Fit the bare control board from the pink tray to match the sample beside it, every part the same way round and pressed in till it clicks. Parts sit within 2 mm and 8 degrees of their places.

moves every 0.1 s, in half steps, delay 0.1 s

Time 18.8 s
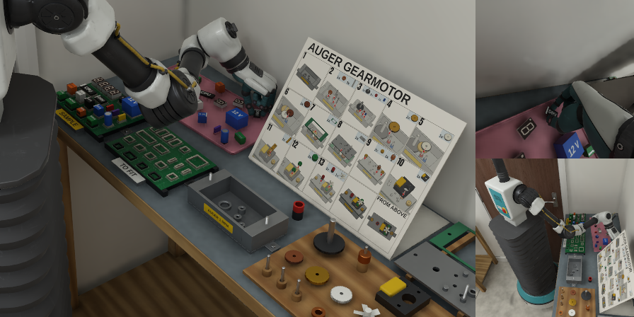C535 R532756658500600500599500488005t515532625i516559626m506544566r490541559l479540553e480705584

hold
R496490497
R496478497t500508498i501493498m500500501r500501500
R495458498t500506498i501494498
R490444494500496500500m500500502r500500501l500500501
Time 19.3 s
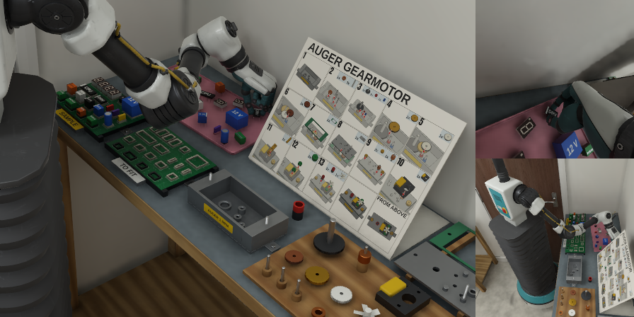C535 R532754658500600500599500488005t514532625i516559626m506544566r490542559l479540553e482704583

R474440479500490500500
R453448462500482500500t501507499
R429464443500472500500
R414480430500464500500
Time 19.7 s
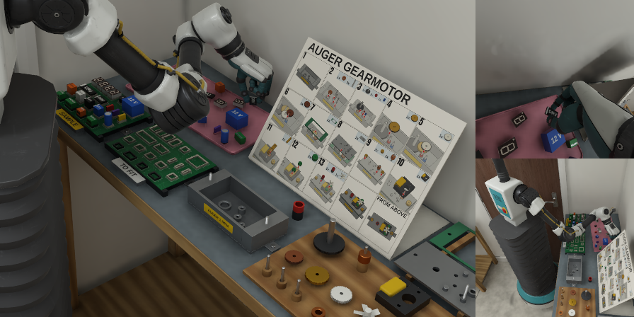C535 R525743653501600500600499497006t514531625i516559626m506544567r490541560l478540554e489703571

R403492422500460500500
R401496423498460501500
R399498424498460501500
R400498426498460501500
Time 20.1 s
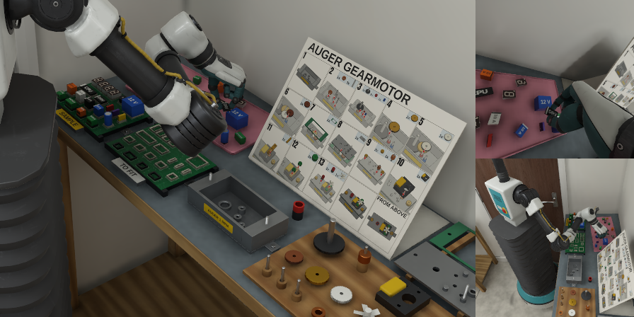C535 R507742638501600500597499524005t514531625i516559626m506544567r490541560l478540554e495699549

R400500426498462501500
R403502427498462501500
R405506430500462500500
R415510438500466500500
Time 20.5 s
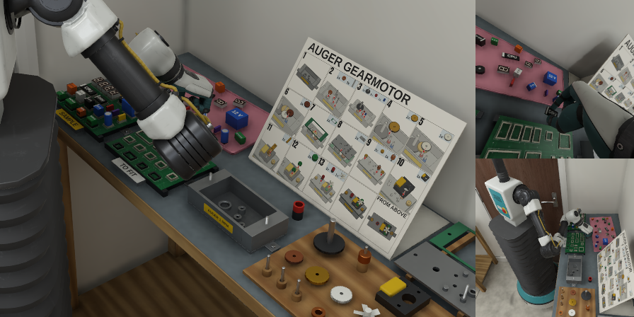C535 R488742622502600500587499549005t514531625i516559626m506544567r490541560l478540554e485702530

R436524455500476500500
R460534472500484500500
R481536489
R493526499
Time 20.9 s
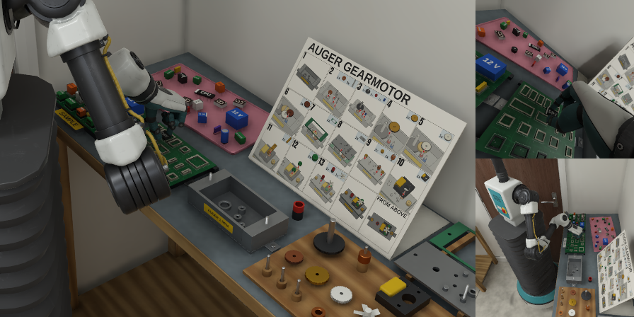C535 R477747613502600500578498563005t514531625i516559626m506544567r490541560l478540554e469707518

R497512504
hold
hold
hold
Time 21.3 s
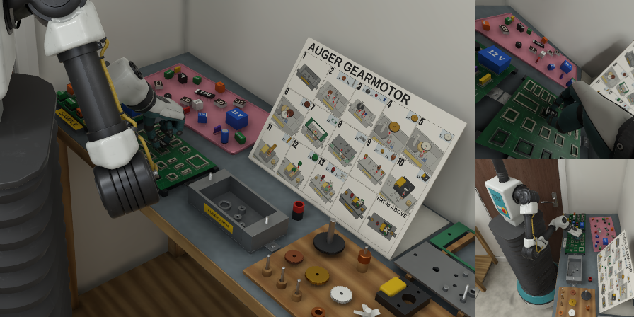C535 R477750613502600500578498563005t514531625i516559626m506544567r490541560l478540554e467708518

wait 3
R497498504
R498500505
hold
hold
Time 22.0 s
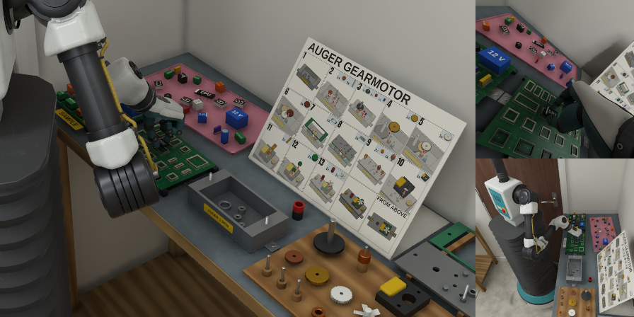C535 R477750614502600500578499563005t514531625i516559626m506544567r490541560l478540554e467708518

hold
R496500502500502500500
R494504501500504500500
R494508501
R496508502
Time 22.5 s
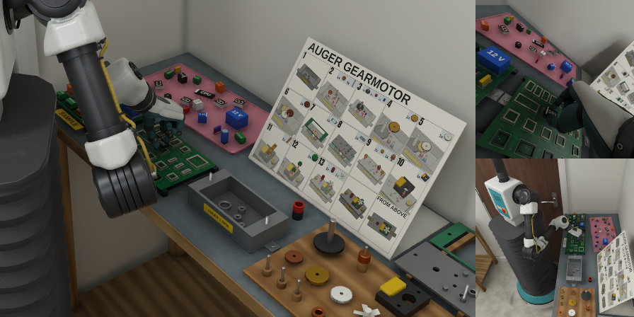C535 R476751614502600500579499561005t514531625i516559626m506544567r490541560l478540554e465709518

R498508501
R498506501
R498504501
hold
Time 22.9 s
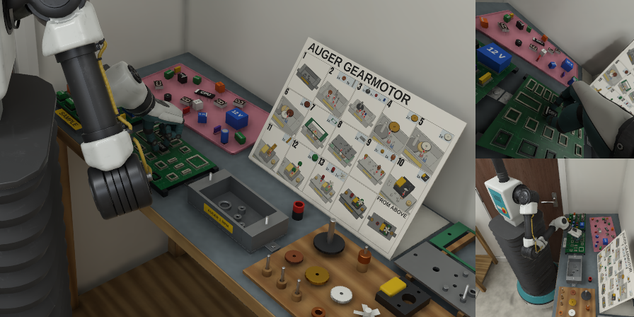C535 R476753614502600500579498561005t514531625i516559626m506544567r490541560l478540554e464709518

hold
R496500502t501503499i500497499
R496498500t500499500i500499500
R496496500t500498500i500502500
R496494502t500496500i500504500
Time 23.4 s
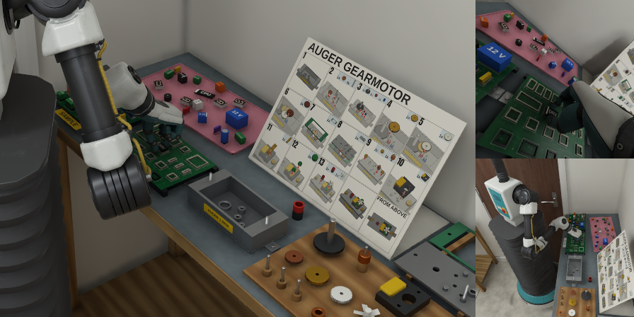C535 R476752614502600500579499561007t514530625i515560626m506544567r490541560l478540554e464709518

R496486502t500495500i499506500m500500502r500500502l500500501
R496478500t500497500i499505500r500499503l501499503
R491474495t501499500m500500502r500499505l501498503
R486478489498500501500t501501500m500500502r500499503l501499503
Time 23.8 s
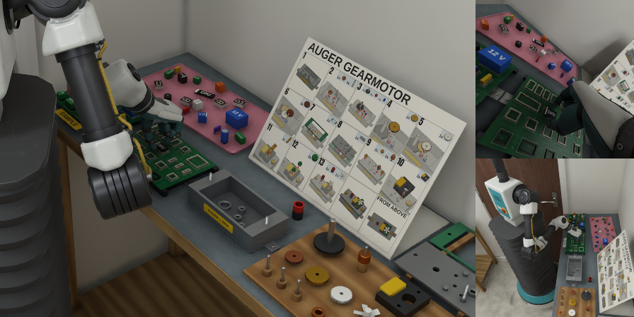C535 R476750613502600500579498561014t514526625i515566626m506544569r490541562l479540556e465709518

R482490486m500500502r500500502l500500502
R482504486499500503500m500500502r500500502
R487510491i500499500m500500502l500500501
R494512496m500500502l500500501
